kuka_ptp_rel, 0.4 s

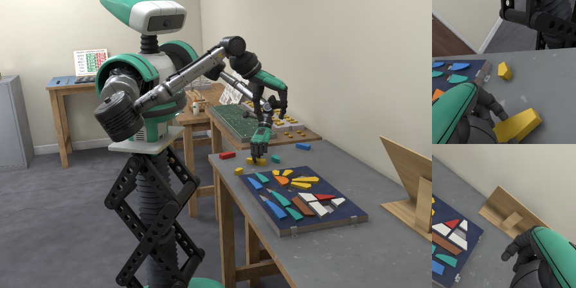R joints 72 69 -46 109 86 -80 8, 476 -262 1219, 1 0 -100, 87 49 1, 27, tips 15 18 125, 15 76 126, 7 44 74, -10 40 66, -21 39 60. L joints 44 79 -76 98 121 -59 -102, 314 319 868, -1 -3 -100, 17 98 -3, 16, tips 15 -25 124, 15 -68 126, 7 -44 73, -10 -40 65, -21 -39 58. Torso joints 364. Base. Camera 665 -1371 1522, -28 90 -32, 96 28 -5

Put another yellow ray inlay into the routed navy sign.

R: PTP_REL {A1 0.01, A2 -0.12, A3 -0.05, A4 -0.18, A5 -0.05, A6 -0.01, A7 -0.08}
R: GRIP(27.1)
L: PTP_REL {A1 3.71, A2 0.88, A3 3.46, A4 4.86, A5 -1.62, A6 0.75, A7 14.42}
L: GRIP(0.4)
L: SET_middle({middle_x 0.1, middle_y -0.1, middle_z -2.4})
L: SET_ring({ring_x 0.1, ring_y 0.1, ring_z -2.6})
L: SET_little({little_x -0.5, little_y -1.1, little_z -2.0})
